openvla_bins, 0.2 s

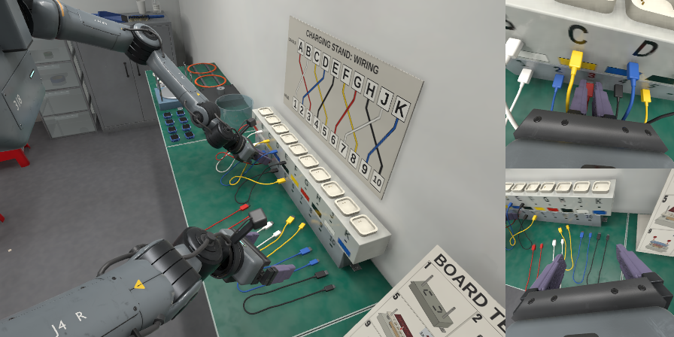R 32 172 622, 58 20 79, 65 47 -60, 94. L 43 -34 1117, 71 35 61, 35 58 -74, 15. Base. Camera 713, 1 -79 -61

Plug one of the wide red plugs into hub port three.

128 128 128 128 128 128 255 136 126 130 128 128 128 0 128 128 128
